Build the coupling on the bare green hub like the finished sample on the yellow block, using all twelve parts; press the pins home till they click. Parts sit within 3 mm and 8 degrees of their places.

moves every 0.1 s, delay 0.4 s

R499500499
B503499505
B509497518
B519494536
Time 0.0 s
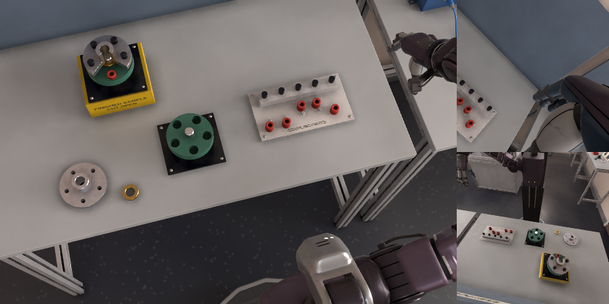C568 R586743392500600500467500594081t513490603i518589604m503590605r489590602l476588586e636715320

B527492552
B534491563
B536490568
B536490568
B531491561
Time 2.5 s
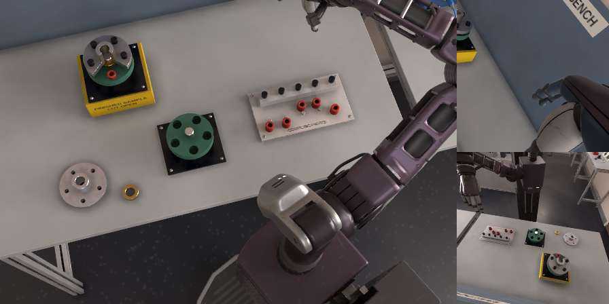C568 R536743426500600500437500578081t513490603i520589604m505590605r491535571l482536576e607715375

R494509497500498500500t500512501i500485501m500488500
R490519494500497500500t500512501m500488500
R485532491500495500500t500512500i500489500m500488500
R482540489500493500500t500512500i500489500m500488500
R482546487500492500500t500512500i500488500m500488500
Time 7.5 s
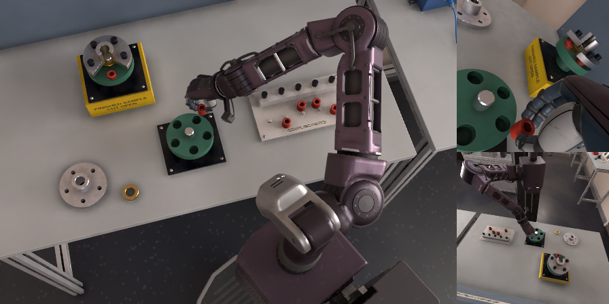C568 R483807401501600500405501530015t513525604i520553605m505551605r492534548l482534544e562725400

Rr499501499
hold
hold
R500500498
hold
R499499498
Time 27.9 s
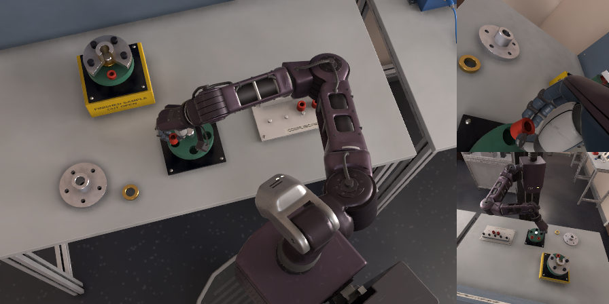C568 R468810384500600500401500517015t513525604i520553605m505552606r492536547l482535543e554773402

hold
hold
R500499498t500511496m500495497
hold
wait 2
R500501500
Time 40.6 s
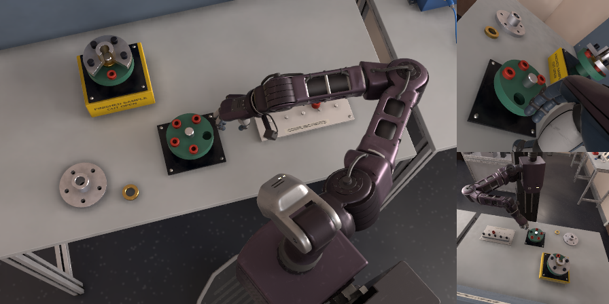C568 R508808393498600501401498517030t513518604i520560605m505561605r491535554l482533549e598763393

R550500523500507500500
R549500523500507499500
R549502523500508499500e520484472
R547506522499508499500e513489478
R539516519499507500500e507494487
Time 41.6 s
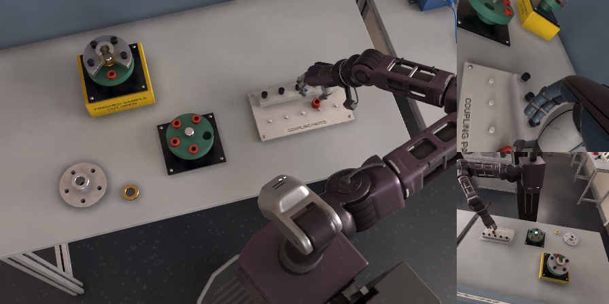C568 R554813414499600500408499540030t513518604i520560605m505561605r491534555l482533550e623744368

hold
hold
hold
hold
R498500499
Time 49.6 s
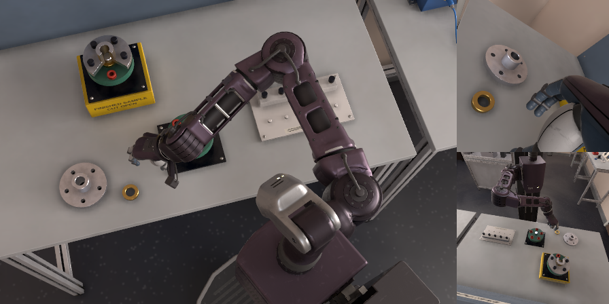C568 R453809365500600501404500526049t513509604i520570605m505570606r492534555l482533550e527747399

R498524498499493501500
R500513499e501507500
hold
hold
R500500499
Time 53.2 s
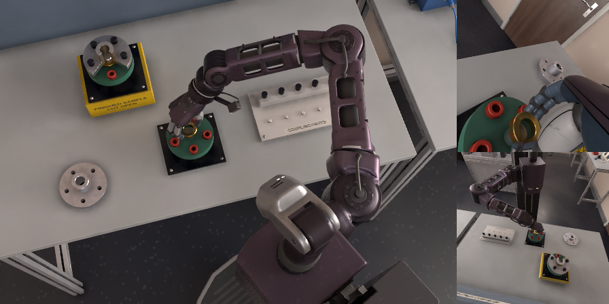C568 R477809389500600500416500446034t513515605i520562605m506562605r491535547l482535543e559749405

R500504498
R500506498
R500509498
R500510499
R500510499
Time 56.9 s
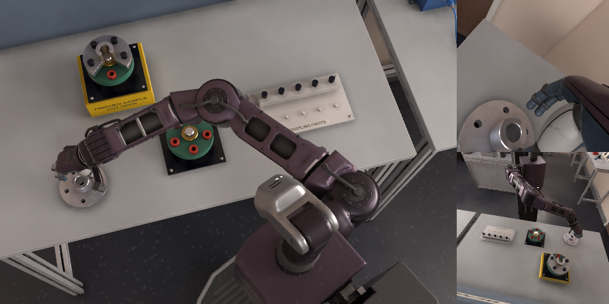C568 R411816361500600500400500507050t512507605i520570606m505570605r492534555l482533550e497752376

R500513500e503519500
R500517500e501522498
R500517499e501521497
R501516498e501519497
R501514499e500516497
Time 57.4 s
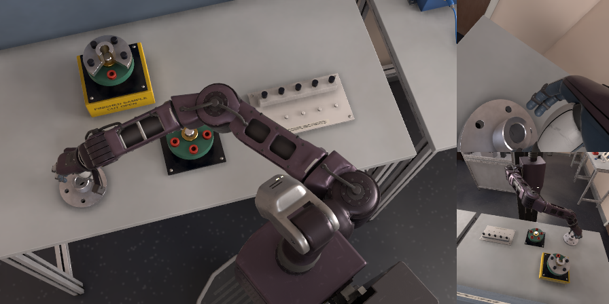C568 R411818361500600500400500508050t512507605i520570606m505570605r492534555l482533550e497756376

R500508499
hold
hold
Rt500504500i499495500m500495500
hold
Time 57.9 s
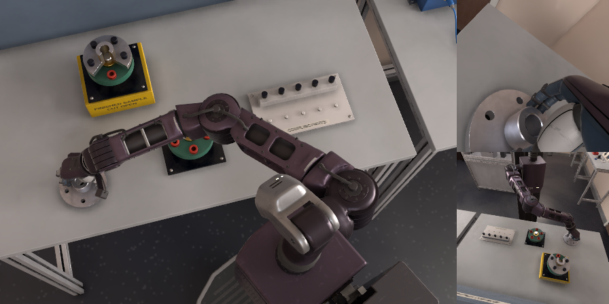C568 R411827361501600500400501508050t512507605i520570606m505570605r492534555l482533550e498767375

Rm500495500
Rt500504500i500495500m500495500
Rt500504500i500495500m500495500
Rt500504500i500494500m500495500
Rt500506499i500496499m500497499
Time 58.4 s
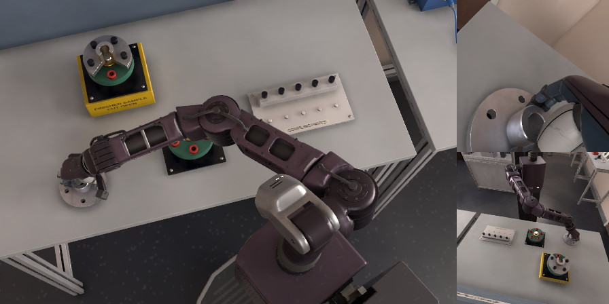C568 R411827361500600500400500508043t513510605i520566606m505566605r492534555l482533550e498767375

Rt501521495i499490497m500491497r500500498l501500499
Rt503534489i498483495m499485494l501500498
Rt504537486i498481495m499482493r500500497
Rt504538485i498479494m499481493l501500498
Rr500500498l501500498
Rm500481493r500500498
Rr500500498l500500498
hold
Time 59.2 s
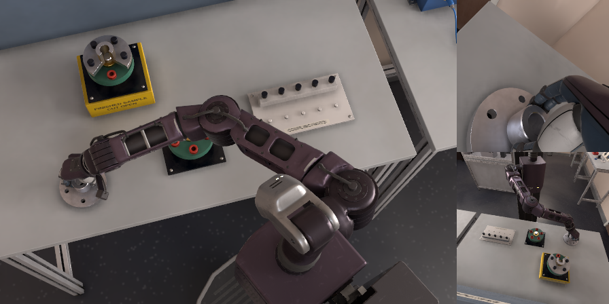C568 R411828361500600500400500508034t512516604i520562605m504562605r492534552l483533547e498767375

Rr500500498l500500498
R500494499
R500489499e503498503
R500479499e504496505
R501468498i497478494r500501499l500501499e505495506
R501457498500499501500e504488507
R504448499500498500500e505482509
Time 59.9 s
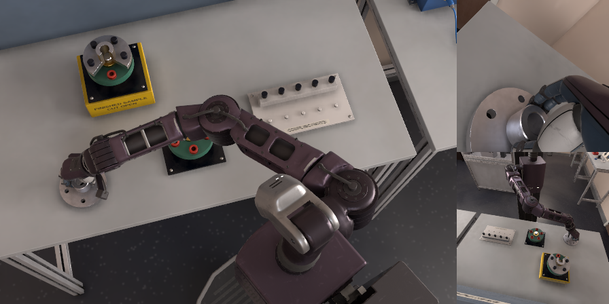C568 R411827361501600500400501508034t512516605i521562605m505562605r492533549l482533544e498767375

R514448504500497500500e510477517
R527455510500497500500r499501499l500501499e521478526
R540473517500498500500e534486533
R549486521500497500500e543495535
R553496522500497500500e547498533
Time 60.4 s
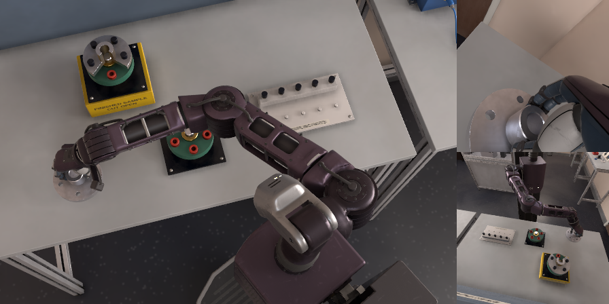C568 R412810361500600500400500506034t512516605i521562606m505562605r492534548l482534543e500764378

R553497521500497500500e549497529
R552497520500497499500e549499524
R553496521500497499500e553499521
R553497521499497499500e554498517
R553496521499497500500e556498513
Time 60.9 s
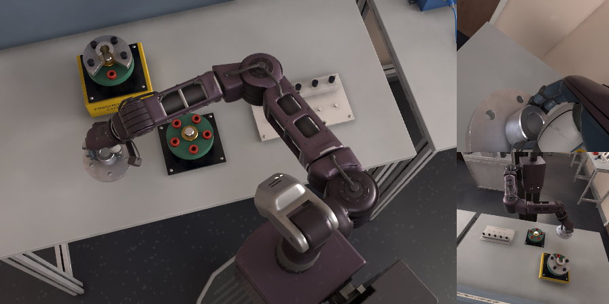C568 R436802372499600501400499501034t512515605i521562606m505562605r491535547l482535543e522758397

R550496520e552497508
R546496518500498499500e550495505
R540497515500498499500e541497501
R532498512500498499500e534499499
R521501507t505537485i496478493r500501500e524498499
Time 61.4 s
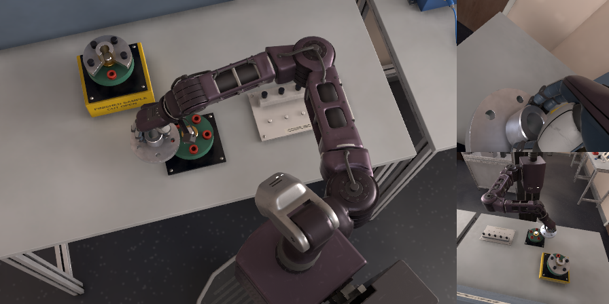C568 R462801383499600500400499496034t512515605i521562606m505562605r491535547l482535543e550758405

R511506503e512501499
R504504500500499500500e505503499
Re503499500
R501496498500500500500
hold
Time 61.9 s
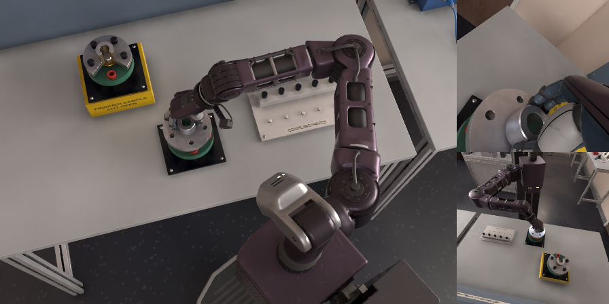C568 R477804389500600500400500493034t513515605i520562606m505562605r491536547l482535543e565758405

R500495498
R499497498499499500500
R499499498499498500500
R499500499
R500502499
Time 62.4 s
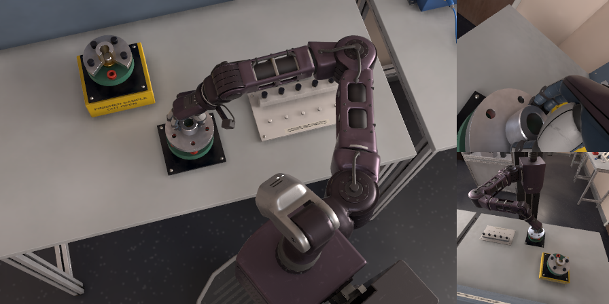C568 R477804390500600500400500493034t514515605i520562606m504561605r491536547l482535543e566758405

R500503498
R500503498
R500502498
R500500498
hold
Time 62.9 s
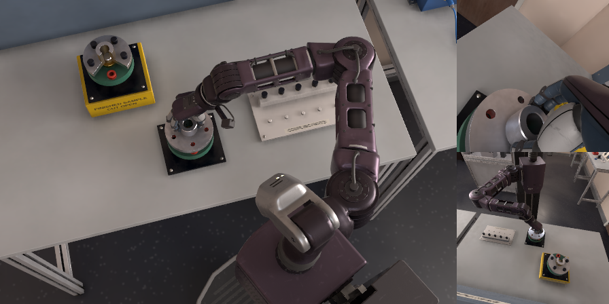C568 R477807390500600499400500491034t514515605i520562606m504561605r491536547l482535543e565759405

R500496498t502537485
hold
hold
hold
hold
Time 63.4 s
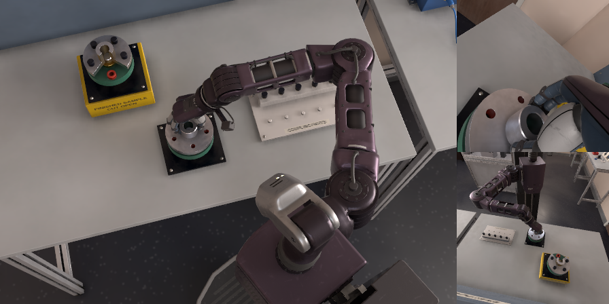C568 R477809390500600499400500491034t514515605i520562606m504561605r491536547l482535543e565761404

R501495498
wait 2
R500499498t502529491i498483495m500486495
Rt500510498i499494499m500495499
Rt500499500i500501500m500501500
R500499498t500497500i500503500m500503500
R501499498t500496500i500505500m500505500
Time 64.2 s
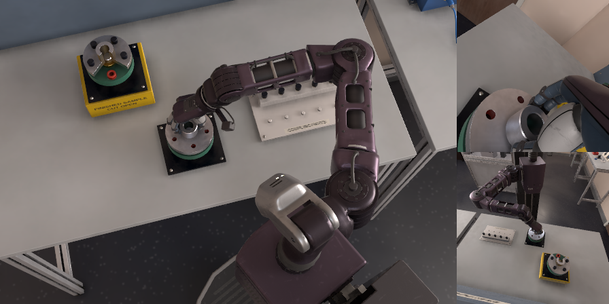C568 R477809390500600499400500491034t513515605i520562606m504562605r491536547l482535543e566761404

R501497498t500492499i500509499m501510499r500500501l500499503
R500488499t500495500i500505500m501508500r500498505
R502478500t500498500i500501500m501502500r500499504l500498505
R511472503500503500500t500502500l500499502
R523473508500507500500t500507500i500495500m500494500r500499505l501499504
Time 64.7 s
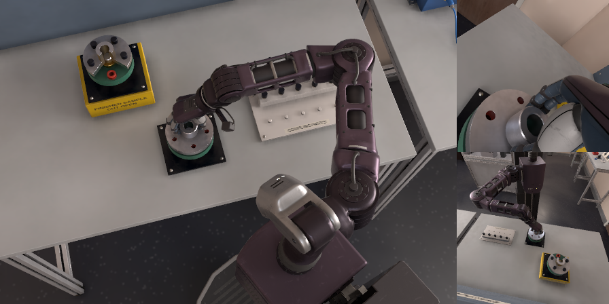C568 R477809389500600499400500491041t512512605i520565606m504565605r491536547l482535543e565761404

R537483515500510500500t500512500i500488500m500488500r500499504
R546493519500510500500t500504500i500498500m500498500e550493487
R550499521500510500500t501515497i499493498m500493498r500500499l500501500e551492483
R551500521500511499500t500503500i500496500m500496500r500500501l500500501
R550500521500511499500t500503500
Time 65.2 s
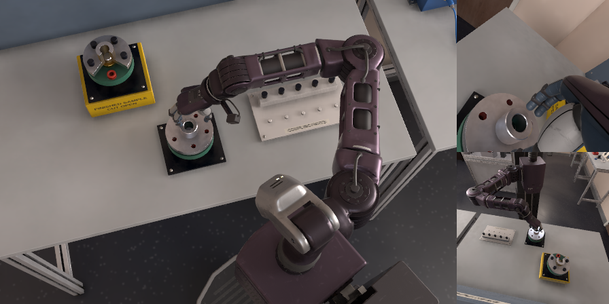C568 R481799391499600500400499496047t512509604i520569606m505569605r491534552l482533547e571756404

R550499521500511499500i500501501m500501501r500500501l500500501
R550499521500511499500t501515497i499493498m500494498r500501498l500500499
R550499521500511499500t500499501i500499500m500499500r500500499l501500500
R550499521500511500500t501507499i500495499m500495499r500500499l501500499
R550500522500511500500t500493501i501503501m500502501r500500501l501500500
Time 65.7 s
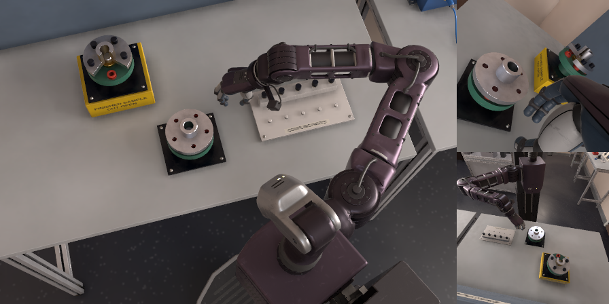C568 R507797402499600500401499515026t513520604i520559605m505559605r491533556l482533550e596753395

R550500522500511499500i500502500
R549500521500510499500
R549500521500511499500
R549501521501511499500
R546509520501510499500
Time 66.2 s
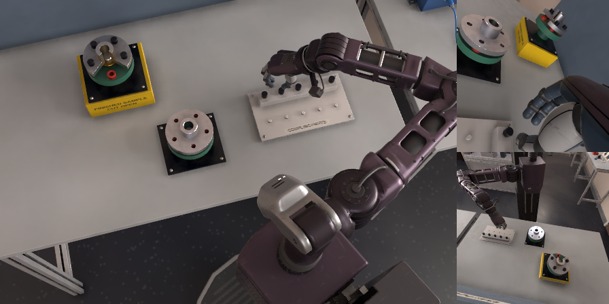C568 R533797414499600500406499534017t513526604i520555605m505556604r492534555l482533550e615752379

R541518518500510500500
R529529513500510500500
R518535508500509499500
R507532503500506499500
R502525501500504499500
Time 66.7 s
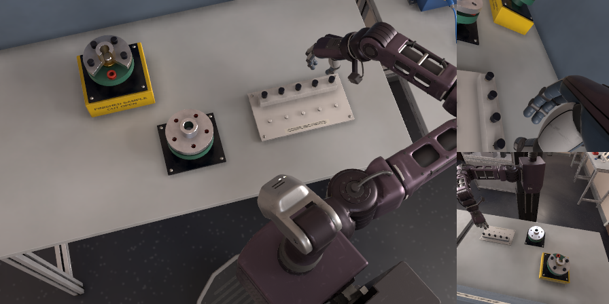C568 R559798425500600500414500551025t513521604i520558605m505558605r492534555l483533550e624750366

R499513500
R498504499501501500500
hold
hold
hold
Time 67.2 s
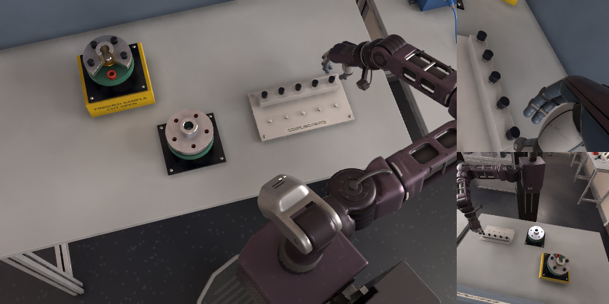C568 R568813429500600500421500562025t513521604i520558605m505558605r492534555l483533550e625750366

hold
R499500501
R498500501
hold
R498500500
hold
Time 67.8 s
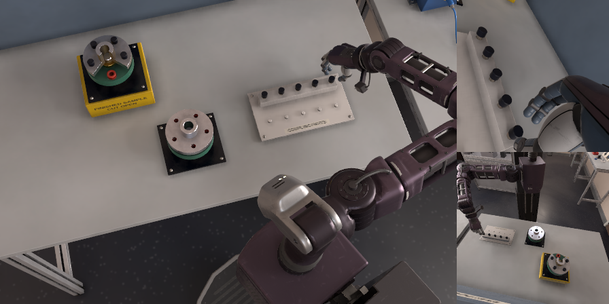C568 R568814429500600500422500562025t513521604i520558605m505558605r492534555l483533550e625750366

hold
R499506499
R499513499t500505500i500495500m500494500
R499516499t500502500i500499500m500499500
R499514500t500506499i500498500m500497499r500500499l500500499
R499508500t500503500i500496500m500495500r500499500l499500500
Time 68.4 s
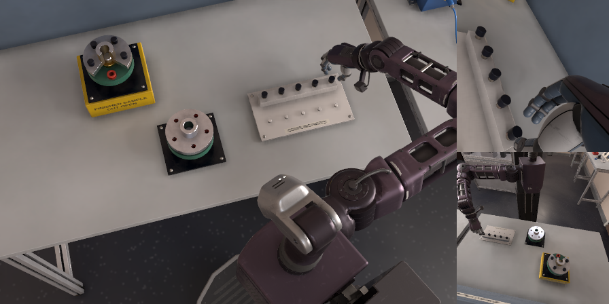C568 R567815430500600500422500562025t513521604i520558605m505558605r492534555l483533550e625750366

Rm500496500r500500501
Rt500502500i500496500m500496500r500500501l500500501
Rt500503500i500496500m500496500
R499498499
R499495499t500501500i500499500m500500499
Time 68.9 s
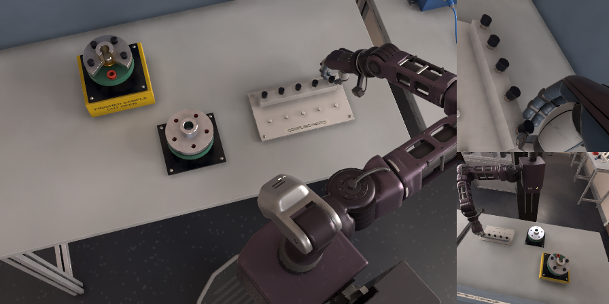C568 R567821430500600500422500562014t513526604i520553605m505552605r492533555l482533550e623750368

R499486499t500506498i499498498m500499498r500500498l500500499
R499475499t501511497i499496498m500497498l501500498e505501493
R498461499500497500500i499495498m500496498r500500497
R496452498500494500500i499494499m500495499l501500498
R486453492500492500500t501509497i499493498r500500498l501500498
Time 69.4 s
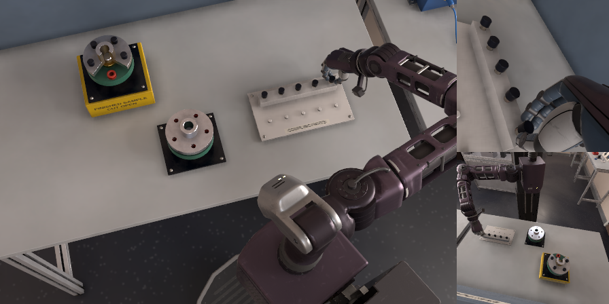C568 R567820430500600500422500562012t513526604i520551606m505550605r492534556l482533550e624750368

R473460485500492500500r500500498
R460476478499492500500r500500498l500500498
R454490474499492500500
R451498473500491500500t501510497r500500498l500500498
R450500472500491500500
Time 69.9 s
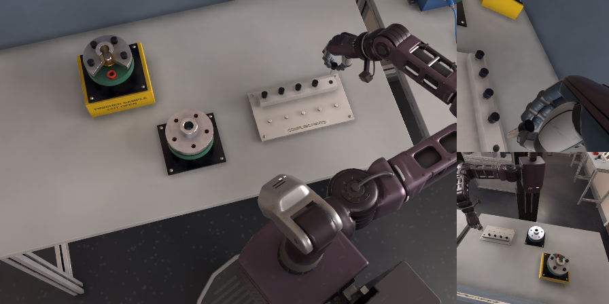C568 R564800427500600501417499556009t513528604i520550605m505550605r492534552l483533547e626750364

R449500471500491500500
R449500471499492500500r500501498l500501499
R450499471499492500500
R451500472500492500500
R450500471500491501500e466504532
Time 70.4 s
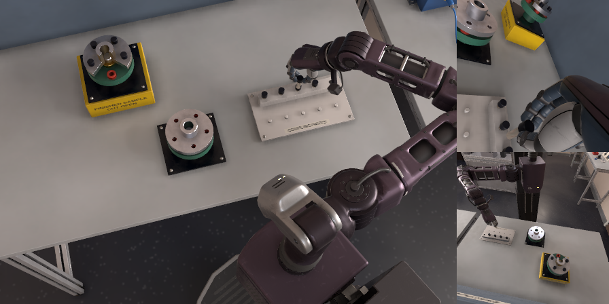C568 R538795413500600501409500542009t513528604i520550605m505549605r492533550l482533545e619750375

R450500471500491501500e460501532
R450499471500491500500i499495498r500501499l500501499
R451500472500492500500
R451499471500492501500
R451500471500492501500
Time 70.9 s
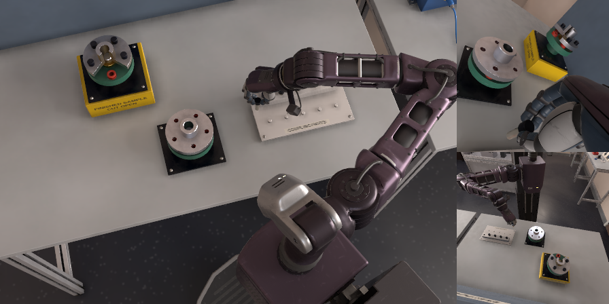C568 R515795400500600500404500529009t513528604i520550605m505549605r492534548l482534544e606753388

R453500472500492500500
R457502475500492500500r499501499
R470508482500494501500
R484514489500497501500
R495510496
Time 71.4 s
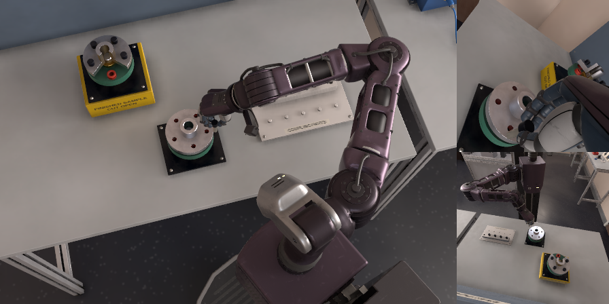C568 R490795385500600500401500515009t513528604i520550605m505549605r492535547l482535543e580755402

hold
R500500499
hold
hold
hold
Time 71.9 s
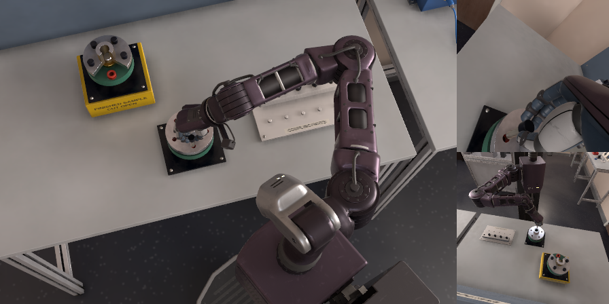C568 R480800379500600500400500508009t513528604i520550605m505549605r491536547l482535543e565758405

hold
R501500498
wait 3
R499500500501499500500
R499500500502499501500e501497500
R500502500502500501500
R500503499
R500506499
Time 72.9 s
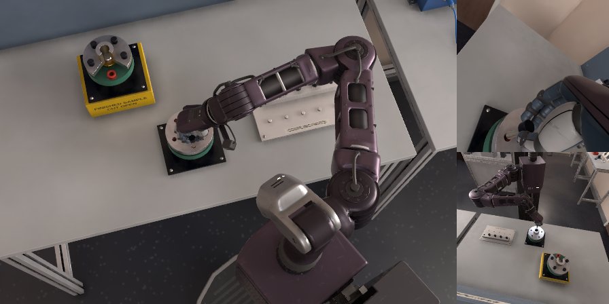C568 R480800379500600500400500508009t513528604i520550605m505549605r491536547l482535543e565758405

R499508499
R500511499t502510497m499495498
R500515498
R500517499
R499516499
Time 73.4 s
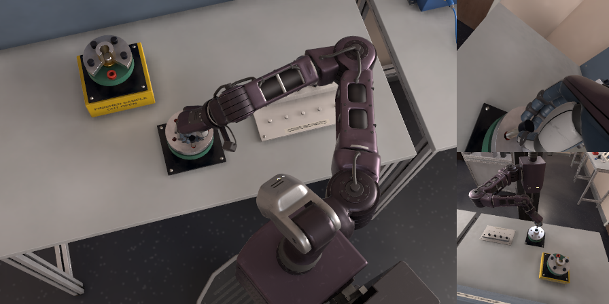C568 R480802380499600502400499507009t513528604i520550605m505549605r491536547l482535543e565759405

R500510499
hold
hold
hold
R499499499t500505498i499497499m500498499
